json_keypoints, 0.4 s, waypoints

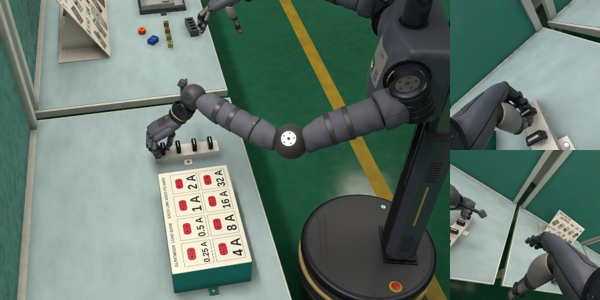R 595 -115 296, 0 0 -100, 100 0 0, 96, tips 15 -12 123, 21 106 124, 4 106 125, -13 107 122, -28 104 102. L 755 165 47, 0 0 -100, -96 -27 0, 12, tips 15 -31 124, 21 -57 126, 4 -57 126, -12 -57 122, -28 -58 109. Camera 462 1414 1279, 6 -71 -70, -100 -8 0
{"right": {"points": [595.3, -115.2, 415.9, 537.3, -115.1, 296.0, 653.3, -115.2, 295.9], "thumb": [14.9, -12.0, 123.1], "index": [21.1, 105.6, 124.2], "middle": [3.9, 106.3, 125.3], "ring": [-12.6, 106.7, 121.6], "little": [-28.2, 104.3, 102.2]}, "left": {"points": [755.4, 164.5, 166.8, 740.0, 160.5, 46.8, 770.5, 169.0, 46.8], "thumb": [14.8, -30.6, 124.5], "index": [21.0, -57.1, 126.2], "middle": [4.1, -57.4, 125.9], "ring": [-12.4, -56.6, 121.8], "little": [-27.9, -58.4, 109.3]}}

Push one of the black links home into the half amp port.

{"right": {"points": [594.9, -115.1, 416.2, 536.9, -115.1, 296.2, 652.9, -115.1, 296.2]}, "left": {"points": [754.8, 164.9, 187.5, 744.9, 162.4, 67.5, 764.1, 167.8, 67.5], "thumb": [15.8, -37.5, 122.6], "index": [21.1, -52.7, 124.0], "middle": [4.1, -54.9, 124.6], "ring": [-12.4, -51.2, 121.8], "little": [-27.5, -53.4, 109.3]}}
